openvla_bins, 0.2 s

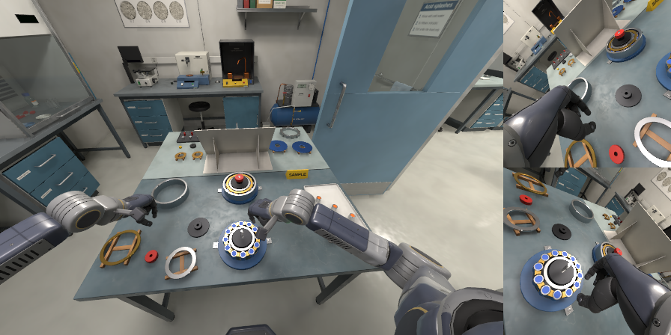R 24 206 602, 0 75 66, -70 -47 54, 18, tips 15 23 124, 15 71 126, 6 43 73, -10 41 64, -22 39 59. L -342 176 574, 0 76 65, -9 65 -75, 6, tips 15 -32 125, 16 -62 125, 6 -44 74, -10 -40 66, -22 -39 60. Base. Camera 682, 0 -76 -66

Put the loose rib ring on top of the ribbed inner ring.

128 127 127 128 128 128 48 128 128 128 128 128 128 128 128 128 128 127 128 128 128 128 128 128 128 128 128 128 14 128 128 128 128 128 128 128 128 128 128 128 128 128 128 128 128 128 128
